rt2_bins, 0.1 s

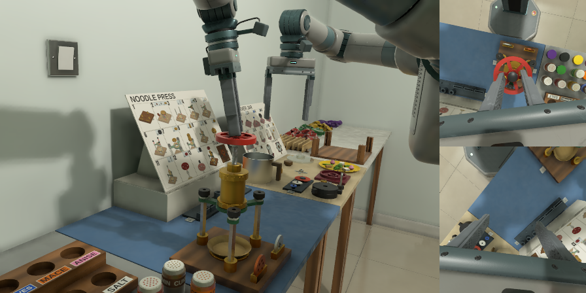R 455 -223 312, 0 0 -100, 84 54 0, 104. L 470 98 315, -20 -7 -98, -30 95 -1, 36. Base. Camera 151 808 449, 44 -87 -22, -89 -46 5

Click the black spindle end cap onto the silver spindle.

0 128 128 128 128 128 128 48 128 128 134 128 128 128 184 128 128 128
